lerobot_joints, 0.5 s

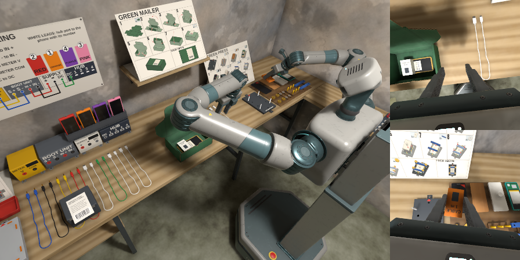R joints 101 64 -95 126 -120 79 -106, 632 -358 152, 60 -10 -79, -17 -99 0, 46. L joints 111 41 -98 127 91 -84 85, 530 169 162, 26 0 -97, 0 -100 0, 59. Torso joints 595. Base. Camera -86 844 951, 55 -44 -71, -61 -79 2
{"right_j1.pos": 101.1, "right_j2.pos": 64.1, "right_j3.pos": -95.3, "right_j4.pos": 125.7, "right_j5.pos": -119.6, "right_j6.pos": 79.4, "right_j7.pos": -105.5, "right_grip.pos": 36, "left_j1.pos": 111.3, "left_j2.pos": 41.5, "left_j3.pos": -98.1, "left_j4.pos": 126.8, "left_j5.pos": 91.3, "left_j6.pos": -84.2, "left_j7.pos": 85.1, "left_grip.pos": 46, "t1.pos": 595.5, "forward.pos": 0.0, "left.pos": 0.0, "turn_left.pos": 0.0}

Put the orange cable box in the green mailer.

{"right_j1.pos": 102.3, "right_j2.pos": 54.7, "right_j3.pos": -94.0, "right_j4.pos": 137.0, "right_j5.pos": -118.3, "right_j6.pos": 90.1, "right_j7.pos": -87.9, "right_grip.pos": 28, "left_j1.pos": 111.2, "left_j2.pos": 41.5, "left_j3.pos": -98.2, "left_j4.pos": 126.9, "left_j5.pos": 91.0, "left_j6.pos": -84.1, "left_j7.pos": 85.3, "left_grip.pos": 46, "t1.pos": 597.3, "forward.pos": 0.0, "left.pos": 0.0, "turn_left.pos": 0.0}
